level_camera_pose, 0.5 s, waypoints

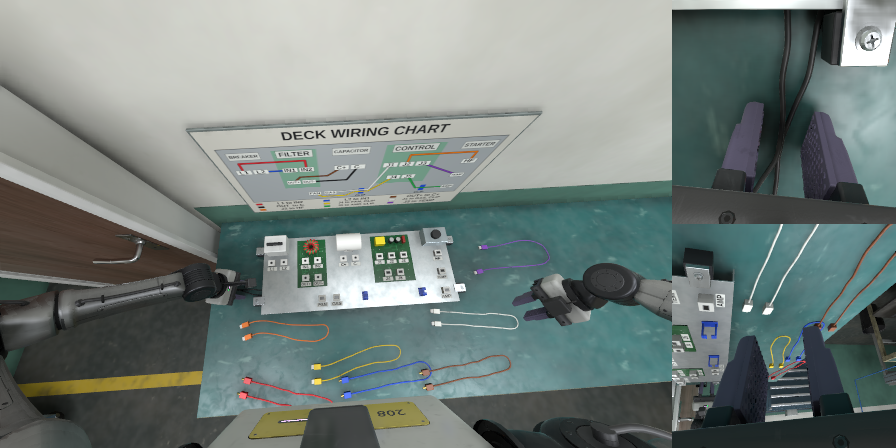R 480 610 8, -44 87 -24, 48 0 -88, 28. L -309 750 63, 24 97 -3, -12 0 -99, 30. Base. Head -4 69. Camera 766, 0 93 36, 100 0 0
R620653252456587476548500412028 L423687266524597497488500401030 B500500500 E500500

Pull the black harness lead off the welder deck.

R620652252 L423688266524597498488501401000
